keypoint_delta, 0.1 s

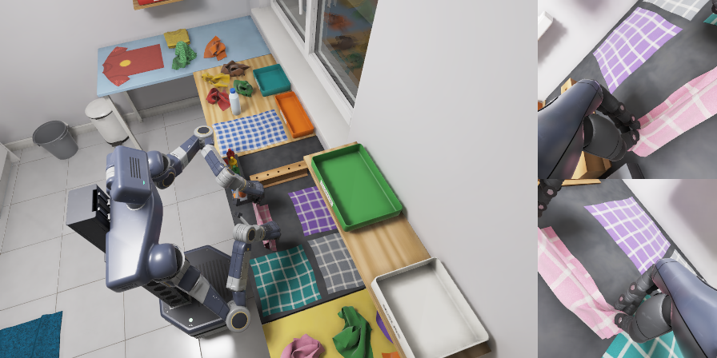R -67 1251 556, 0 100 1, 82 -1 58, 0, tips 15 30 124, 23 45 124, 6 45 125, -10 43 56, -22 42 51. L -126 1252 736, 0 100 0, -99 0 -16, 0, tips 16 -36 123, 23 -48 125, 6 -44 124, -10 -43 56, -22 -42 51. Base. Camera 1338, -5 82 57, 100 6 0

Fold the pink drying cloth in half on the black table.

R487514495503499502495499497t504532487i494486493m497486490r500500500l500500500 L487514496499499500499499500t503470486i494517492m498513492r500500500l500500500 B500500500
